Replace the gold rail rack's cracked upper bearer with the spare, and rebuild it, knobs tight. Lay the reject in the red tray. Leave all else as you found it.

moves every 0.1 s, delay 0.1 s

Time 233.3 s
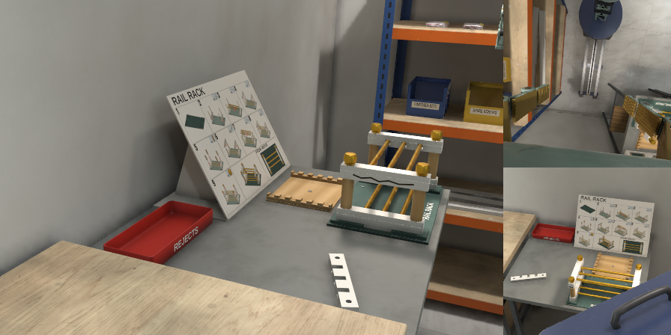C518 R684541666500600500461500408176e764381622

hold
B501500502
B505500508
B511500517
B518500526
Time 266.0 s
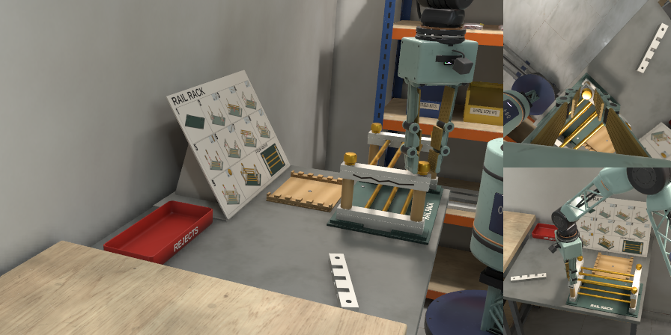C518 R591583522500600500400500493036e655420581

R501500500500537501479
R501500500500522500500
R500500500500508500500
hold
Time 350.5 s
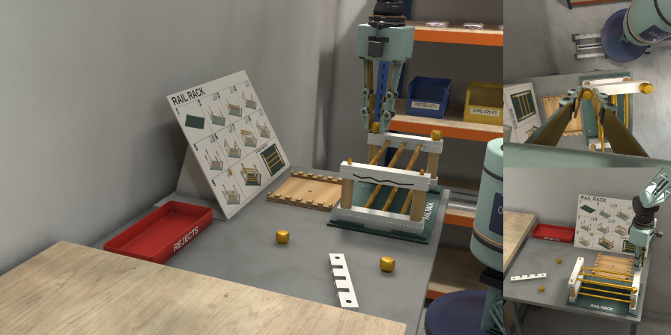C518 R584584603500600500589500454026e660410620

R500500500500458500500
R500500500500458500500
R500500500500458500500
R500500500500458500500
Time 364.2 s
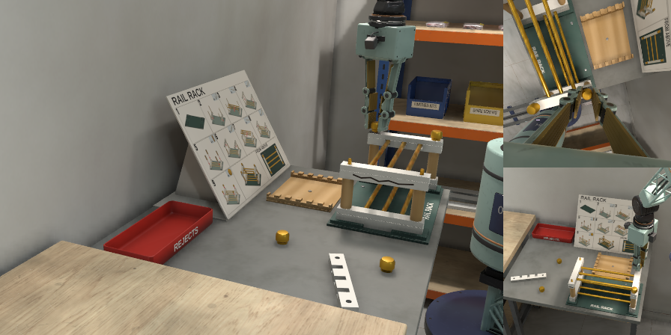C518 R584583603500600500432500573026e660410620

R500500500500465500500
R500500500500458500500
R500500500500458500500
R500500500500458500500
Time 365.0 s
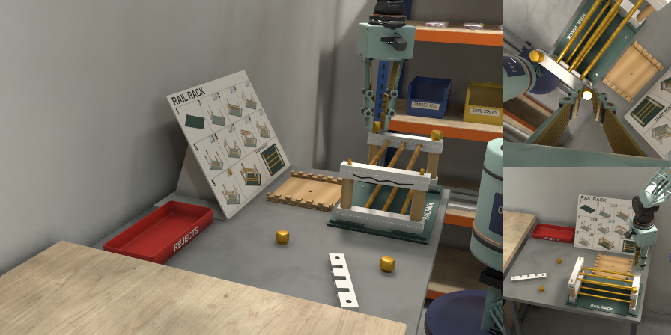C518 R584583603500600500404500473026e661410620

R500500500500458499500
R500500500500458499500
R500500500500458500500
R500500500500458500500
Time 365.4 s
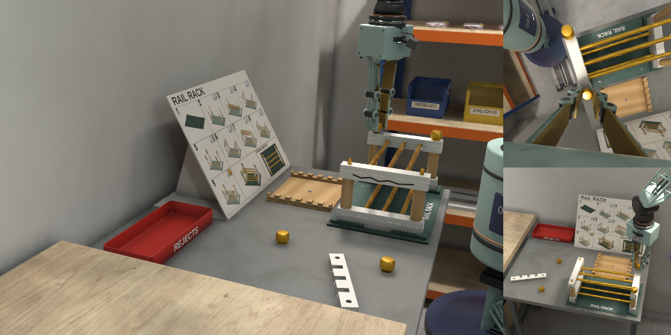C518 R584583603500600500437500422026e661410620

R500499500500459500500
R500499500500458500500
R500499500500458500500
R500500500500458500500
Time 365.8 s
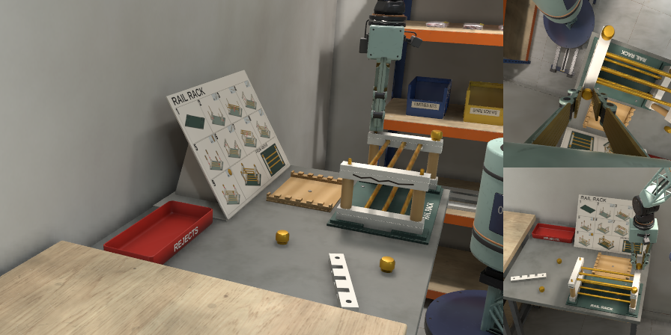C518 R584583603500600500486500401026e661410620

R500500500500458500500
R500499500500458500500
R500499500500458500500
R500499500500458500500
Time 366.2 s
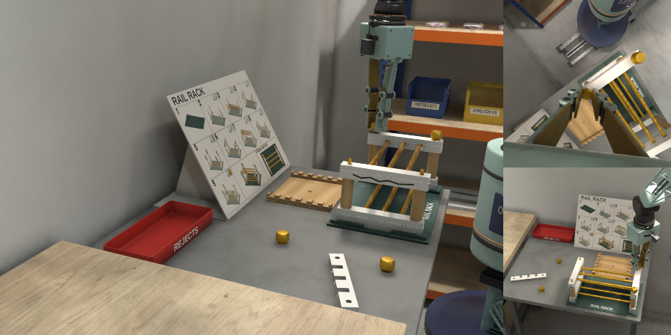C518 R584583603500600500553500415026e661410620

R500499500500458500500
R500500500500458500500
R500500500500458500500
R500499500500458500500
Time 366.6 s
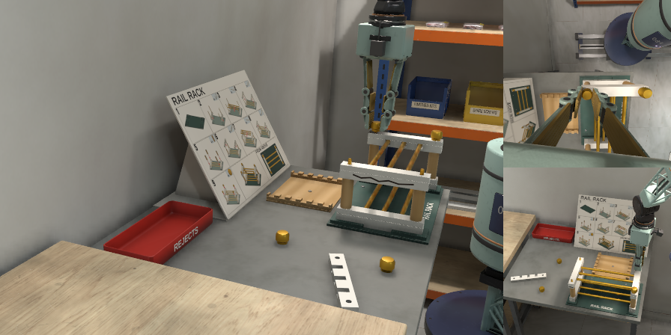C518 R584583603500600500589500455026e661410620

R500499500500458500500
R500499500500458500500
R500500500500458500500
R500500500500458500500
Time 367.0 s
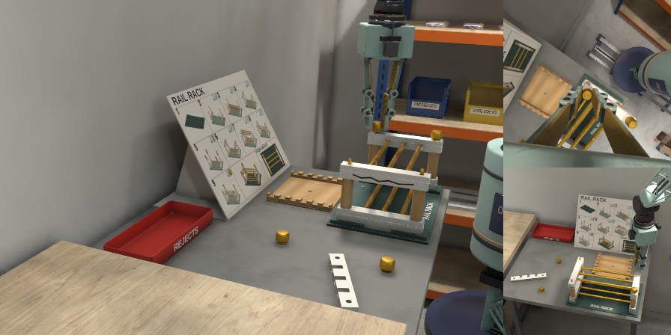C518 R584583603500600500597500522026e661410620

R500499500500458500500
R500499500500458500500
R500499500500458500500
R500499500500458500500
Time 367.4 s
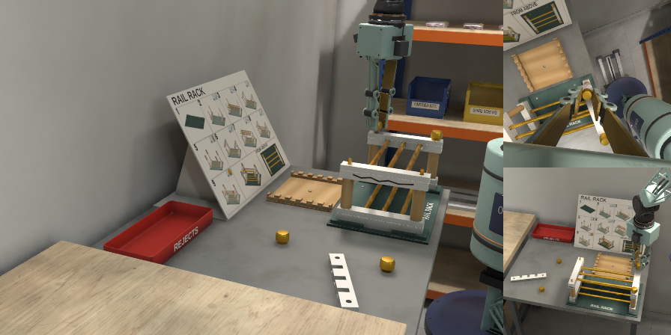C518 R584583603500600500572500569026e661410620

R500498500500463500500
R500496500500479500500
R500495500500493500500
hold
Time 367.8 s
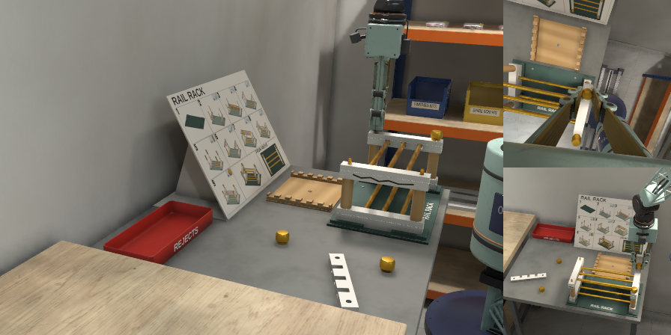C518 R584582603500600500530500595026e662410621

hold
hold
R499493500500501500500
R497487498500503500500
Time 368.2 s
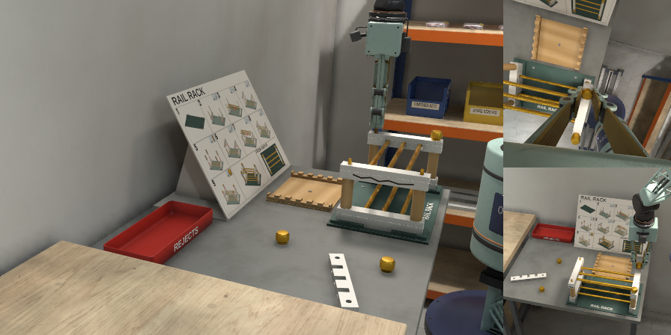C518 R584580603500600500530500595026e663409621

R490487492500507500500
R480495484500511500500
R469502475500518499500
R462508470500525500500
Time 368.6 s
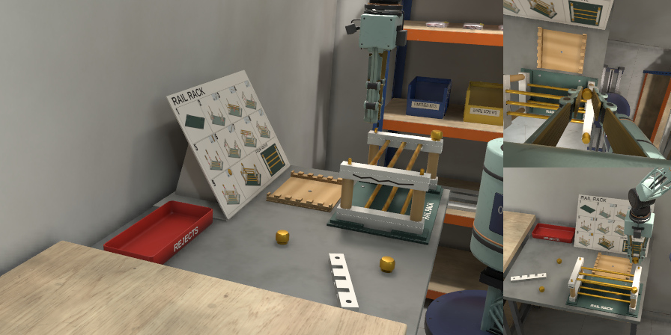C518 R577577596500600501546499589026e659411618

R459513467500530501500
R458515467499532502500
R459515468498534502500
R460516469498535502500
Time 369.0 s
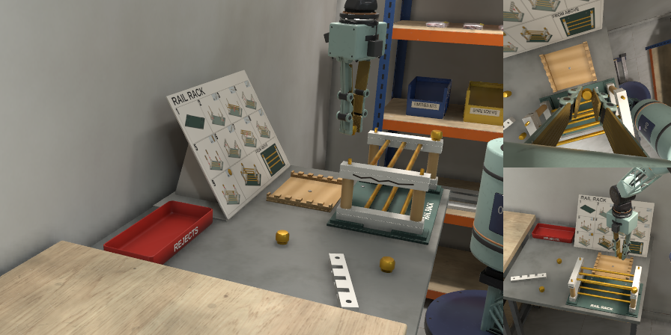C518 R561583582502600502581498559026e642418609

R461517469499536502500
R462518469499536503500
R463518470499536503500
R463518471499536503500
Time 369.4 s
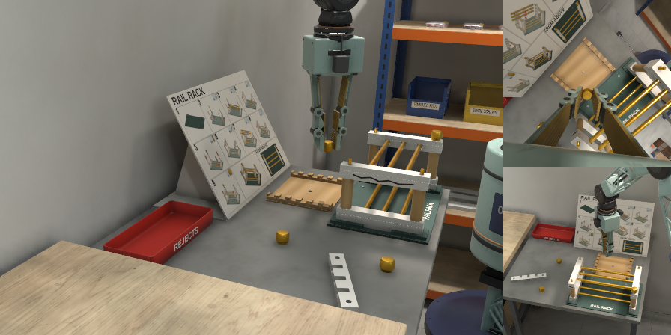C518 R546590568502600501599498510026e627428599

R463519471499536502500
R463520471499537502500
R462522471499536503500
R461523470499536503500
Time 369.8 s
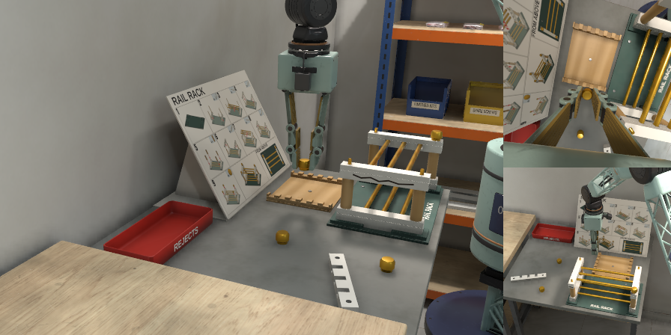C518 R531598555502600501591499458026e613439590

R461524469499535503500
R462525470499533502500
R463527471499529502500
R466528474499525503500
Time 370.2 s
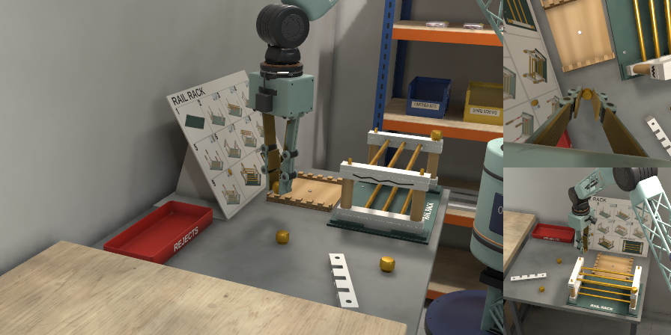C518 R516608542502600502562500421026e600454581

R474526480499520503500
R483522487498514503500
R491517494498507503500
R498511499
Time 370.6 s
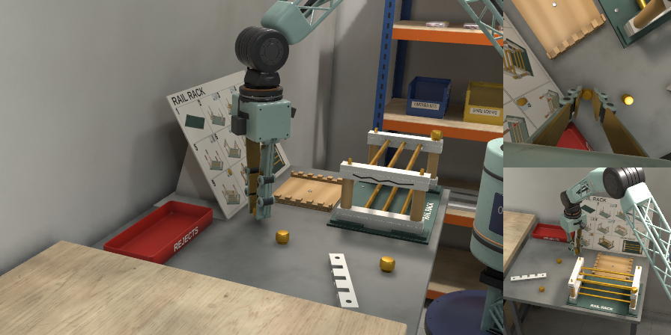C518 R508617535502600501544500410026e594463576

R500505501
hold
hold
R500500501500500500516
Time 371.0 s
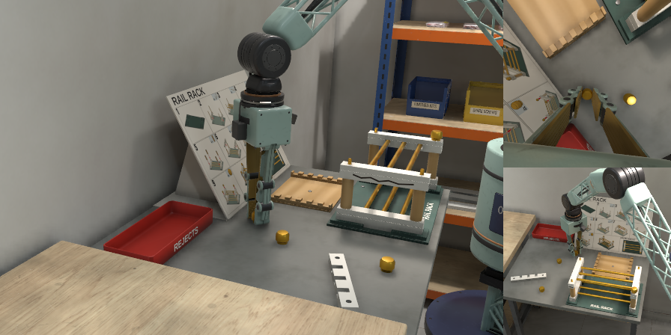C518 R508619535500600500543500410026e593463576

hold
R500500500
hold
R500499500
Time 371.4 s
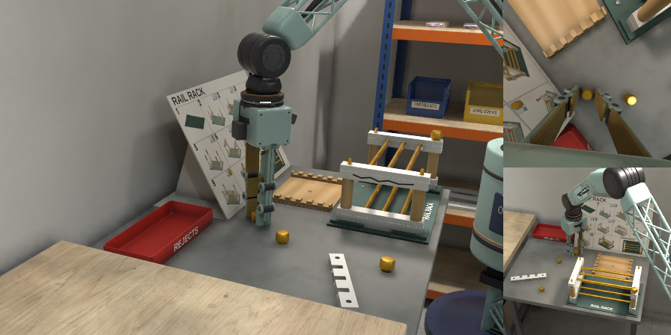C518 R508619536500600500543500410042e593463576

R500492500
R500483500
R502476501500502500500
R506476503500504499503
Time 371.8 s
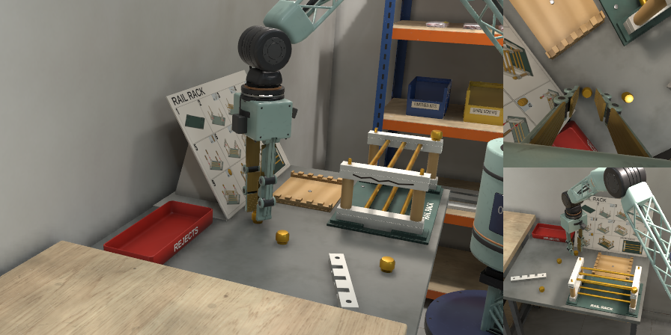C518 R508613536499600500542500409042e596460577

R518476508500510499500
R530475512500517500500
R542474517500523500500
R547476519501527499500
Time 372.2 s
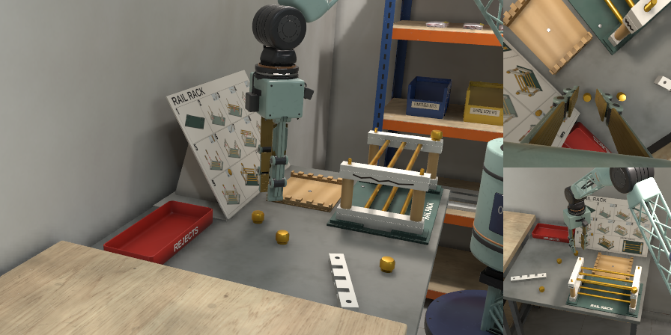C518 R519603541498600499521500402045e606448582

R549477521501531498500
R549478520500533498500
R550479521500535498500
R551480521501536497500
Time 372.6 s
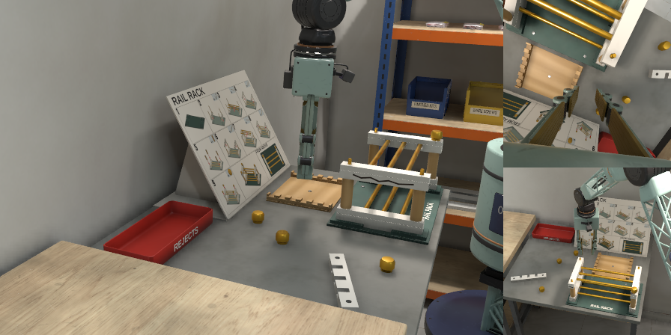C518 R539594550497600499474498403045e622433590

R551482521501537497500
R550483521501538497500
R550483521500538497500
R550484520500538497500
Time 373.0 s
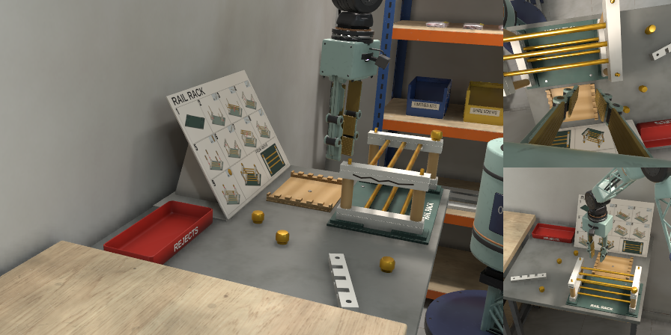C518 R560586560498600499428498431045e639421598

R550484521501538497500
R551485521501538497500
R552485522501537497500
R552486522500537497500
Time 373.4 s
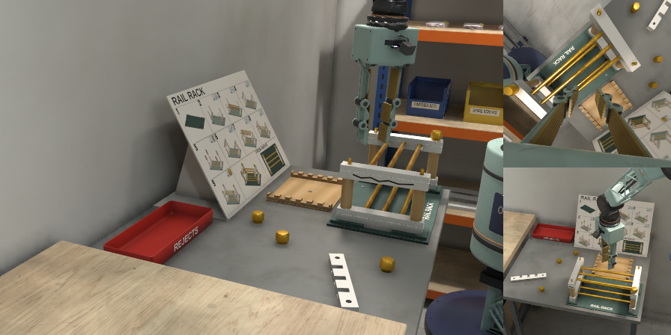C518 R580580570498600499402498479045e658412607

R552487521500535497500
R552488522501534497500
R553489522501532497500
R552491521501529497500
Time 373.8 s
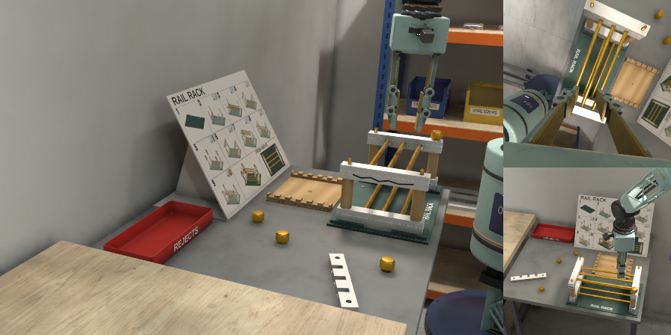C518 R601575580498600499404498528045e678406617

R548495520501524497500
R541500517501519497500
R527506512501513497500
R514509506501507498500
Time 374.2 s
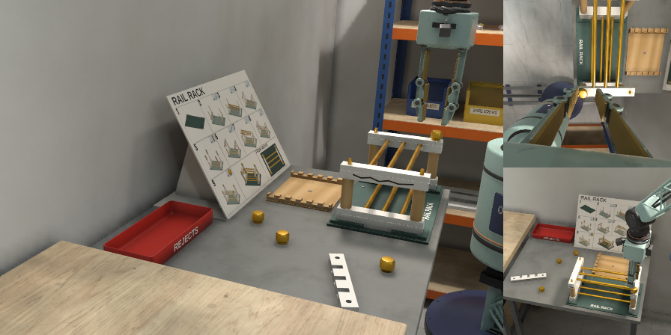C518 R617574588498600499415499553045e691404623

R504507501
hold
hold
R500501500500500499500
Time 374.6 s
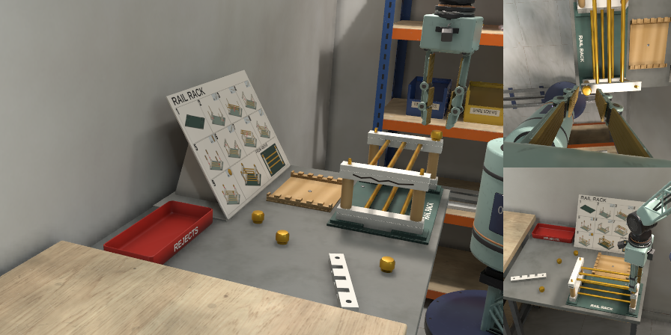C518 R619576589499600500417499556045e691404623

hold
R500502500
R500509500
R500517500
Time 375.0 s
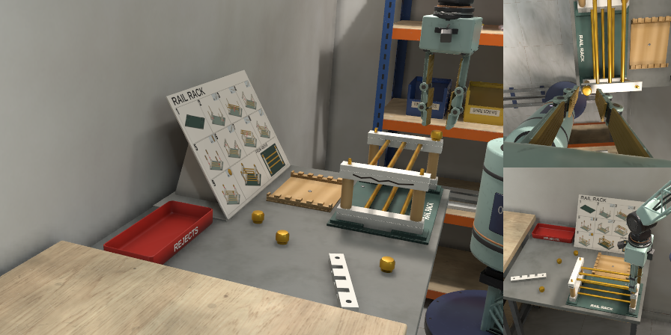C518 R619578589500600500417500556045e689404622

R500519500
R500514500500500500470
R500508500
R500504500
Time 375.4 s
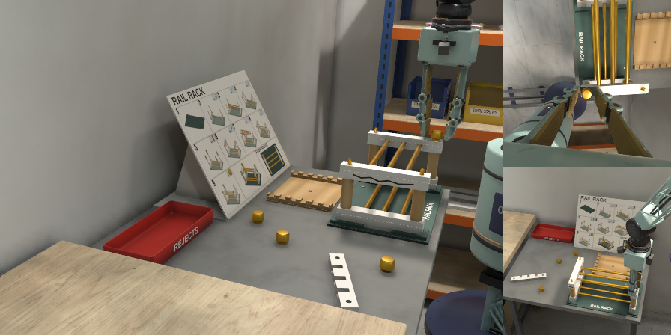C518 R619584589500600500417500556034e683405619

hold
hold
hold
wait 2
R500500500500483500500
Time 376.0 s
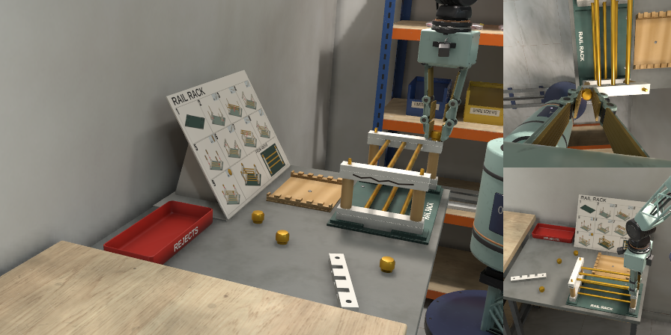C518 R619584589500600500417500556026e682405619

R500500500500466500500
R500500500500458500500
R500500500500457500500
R500500500500457500500
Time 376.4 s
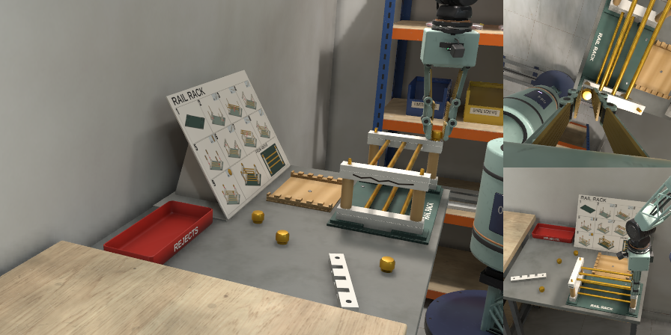C518 R619584589500600500400500505026e683405619

R500500500500458500500
R500500500500459500500
R500500500500458500500
R500499500500458500500
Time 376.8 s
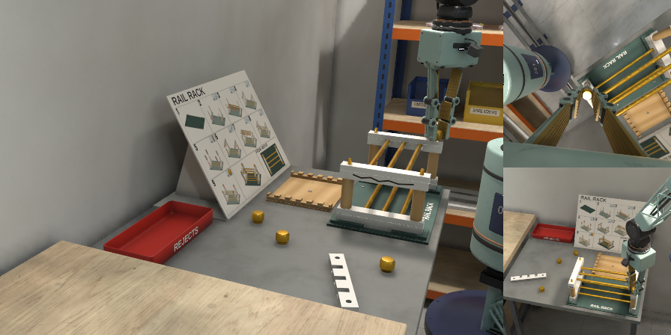C518 R619584589500600500416500446026e683405619

R499499500500458500500
R499500500500458500500
R500500500500458500500
R500500500500458500500
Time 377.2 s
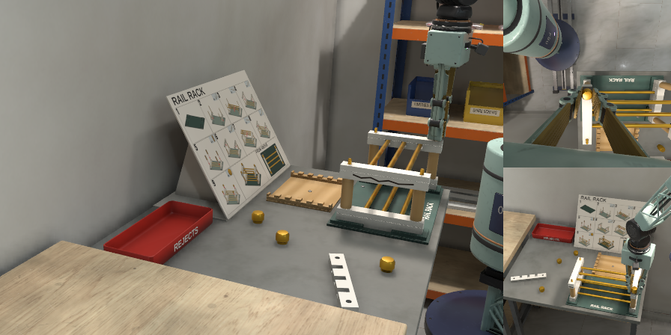C518 R619584588500600500456500410026e683405619

R500499500500458500500
R500499500500458500500
R500500500500458500500
R500500500500458500500
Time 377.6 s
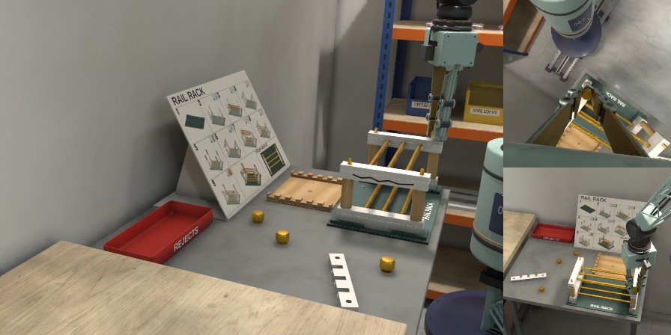C518 R619584589500600500524500403026e683405619

R499500500500458500500
R499499500500459500500
R500499500500458500500
R500500500500458500500
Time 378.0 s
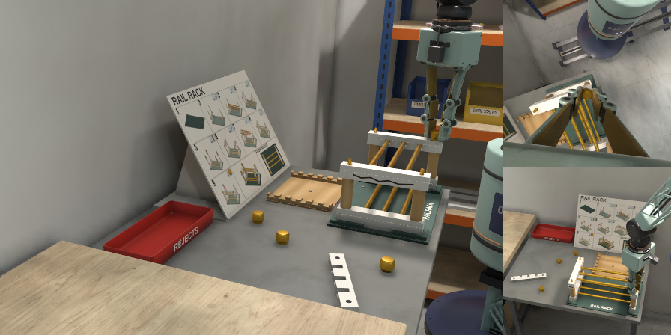C518 R619584588500600500575500434026e683405619

R500500501500458500500
R500499500501458500500
R500499500501458500500
R500500500500458500500
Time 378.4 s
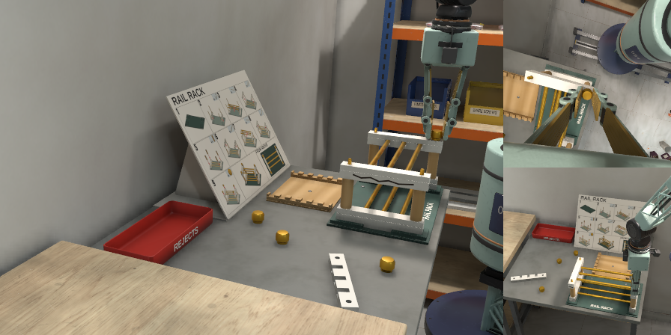C518 R619584588500600500599500490026e683405619

R500500501500458500500
R500500500500458500500
R500500500500458500500
R500499500500458500500
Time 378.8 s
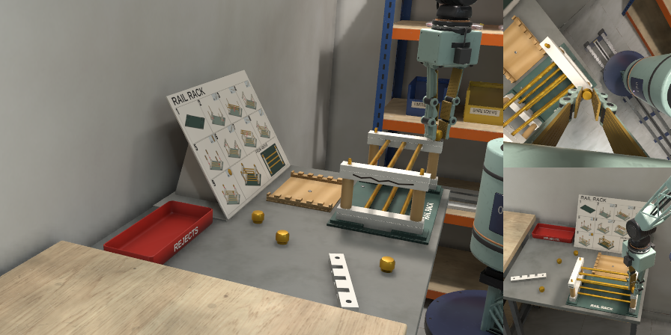C518 R619584589500600500587500549026e683405619

R500499500500458500500
R500499500500459500500
R500500500500458500500
R500500500500458500500
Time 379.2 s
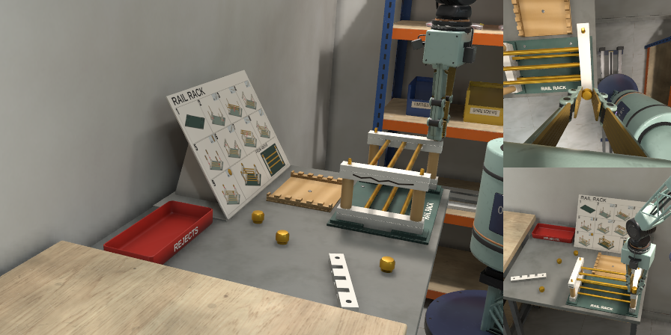C518 R619584589500600500543500590026e683405619

R500500500500463500510
R499499500500478500500
R500499500500492500500
hold
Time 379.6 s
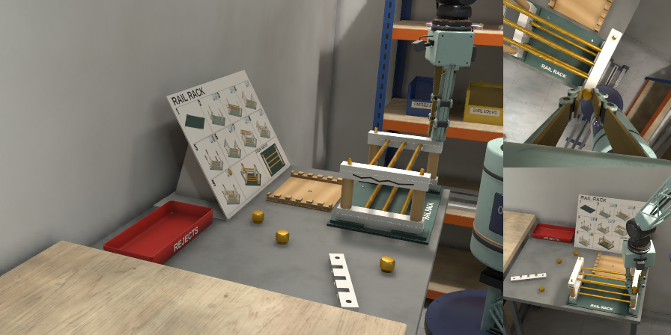C518 R619584588500600500508500600036e683405619

hold
hold
R500500500500500500500
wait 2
R500500501500517500500
R500500500500534500500
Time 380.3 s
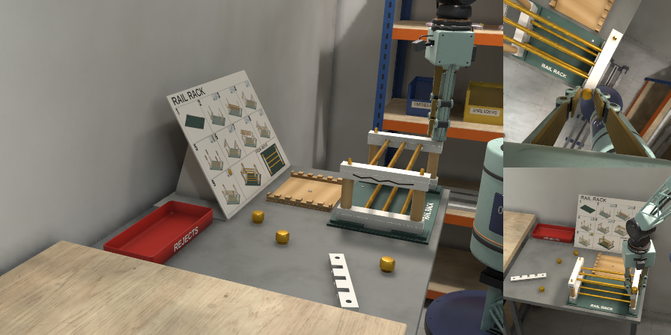C518 R619584588500600500510500599036e683405619

R500500500500542500500
R500500500500543500500
R500500500500542500500
R500500500500542500500
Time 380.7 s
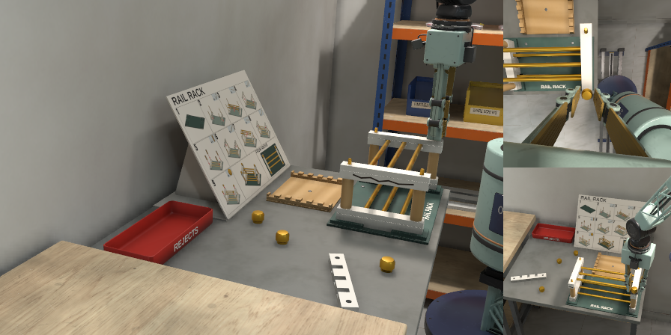C518 R619584589500600500565500576036e683405619

R500500500500542500500
R500500500500542500500
R500500500500542500500
R500500500501542500500
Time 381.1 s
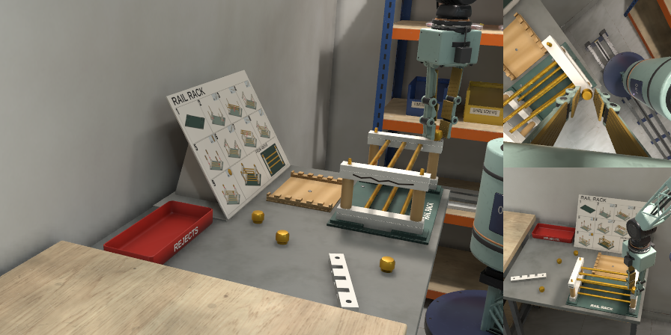C518 R619584589500600500595500532036e683405619

R500500500501541500500
R500500500500542500500
R500500500500542500500
R500500500500542500500
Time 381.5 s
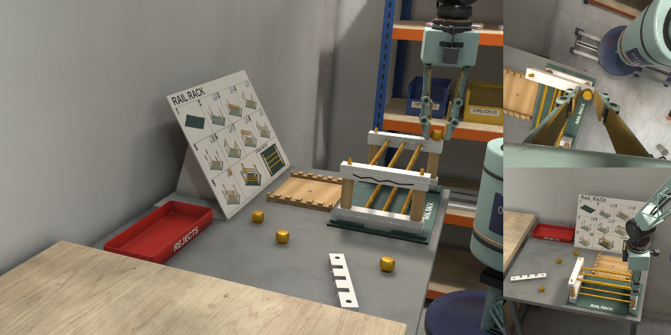C518 R619584589500600500593500463036e683405619

R500501499500542500500
R500500500500542500500
R500500500500541500500
R500500500500541500500
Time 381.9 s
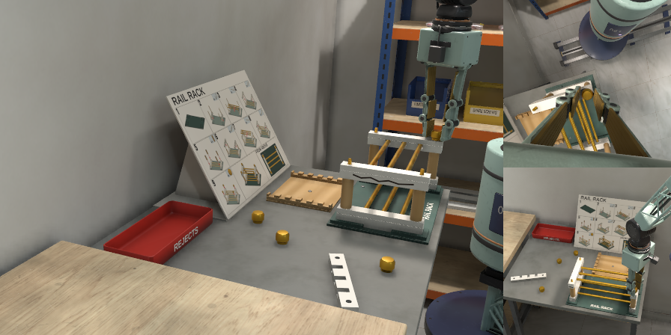C518 R619584588500600500555500416036e683405619

R500500500500542500500
R500500500500542500500
R500500500500542500500
R500500500500542500500
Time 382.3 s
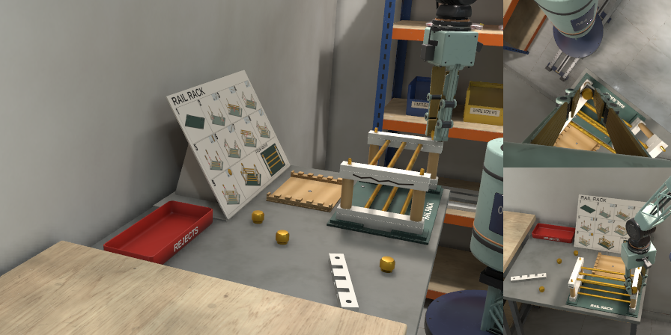C518 R619584589500600500497500400036e683405619

R500500500500542500500
R500500500500542500500
R500500500500542500500
R500500500500542500500
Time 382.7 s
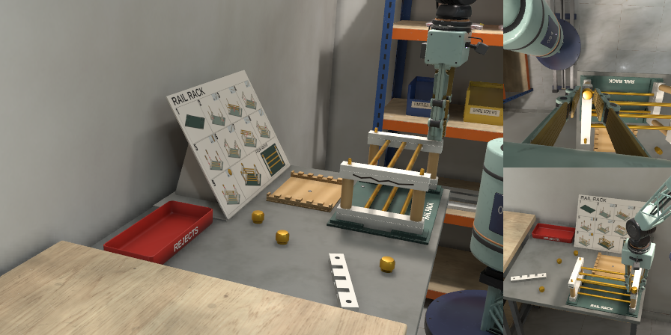C518 R619584589500600500439500421036e683405619

R500500500500541500500
R500500500500541500500
R500500500500542500500
R500500500500542500500
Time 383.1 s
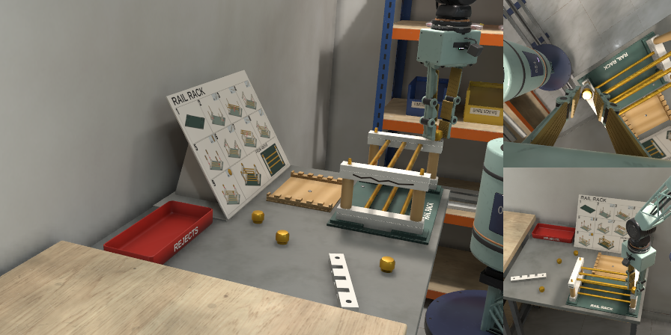C518 R619584589500600500405500470036e683405619

R500500500500542500500
R500500500500542500500
R500500500500542500500
R500500500500537500479
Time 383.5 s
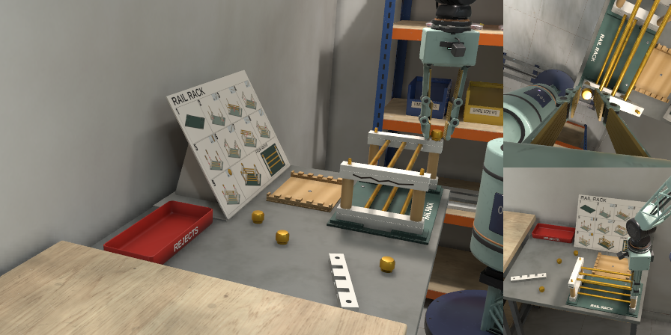C518 R619584589500600500405500531036e683405619

R500500500500522500500
R500500500501508500500
hold
hold
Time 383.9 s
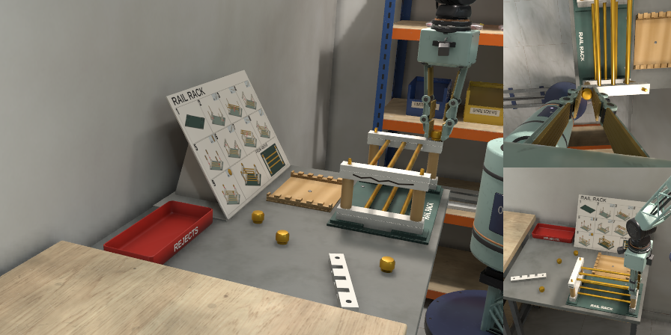C518 R619584589500600500418500557026e683405619

hold
hold
hold
R500500500500483501500
R500500500500465500500
